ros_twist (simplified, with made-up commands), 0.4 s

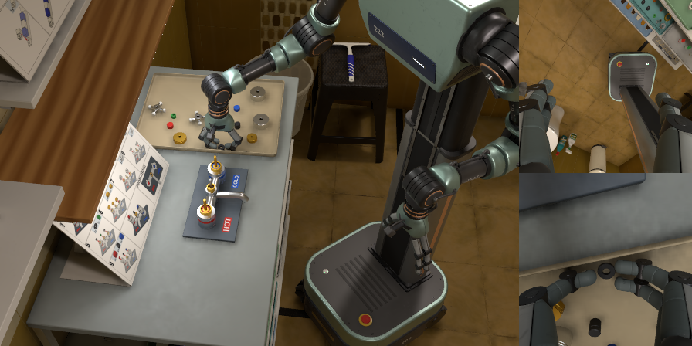R 409 -375 857, -1 0 -100, 67 -74 -1, 20, tips 0 -19 130, 12 18 130, -12 18 130. L 243 249 967, -1 -2 -100, -7 -100 2, 126, tips 0 75 145, 12 -74 147, -12 -74 147. Base. Camera 996 778 2244, -34 -55 -76, -84 54 -1

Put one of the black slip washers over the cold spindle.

right_twist: {linear: {x: 0.000, y: 0.000, z: -0.007}, angular: {x: 0.00, y: 0.00, z: 0.00}}
right_gripper: {position: 0.013}
right_thumb: {thumb_x: 0.000, thumb_y: 0.015, thumb_z: 0.000}
right_index: {index_x: 0.000, index_y: -0.013, index_z: 0.000}
right_middle: {middle_x: 0.000, middle_y: -0.013, middle_z: 0.000}
left_twist: {linear: {x: 0.000, y: 0.000, z: 0.000}, angular: {x: 0.00, y: 0.00, z: 0.00}}
left_gripper: {position: 0.126}
left_thumb: {thumb_x: 0.000, thumb_y: 0.000, thumb_z: 0.000}
left_index: {index_x: 0.000, index_y: 0.000, index_z: 0.000}
left_middle: {middle_x: 0.000, middle_y: 0.000, middle_z: 0.000}
cmd_vel: {linear: {x: 0.000, y: 0.000}, angular: {z: 0.000}}
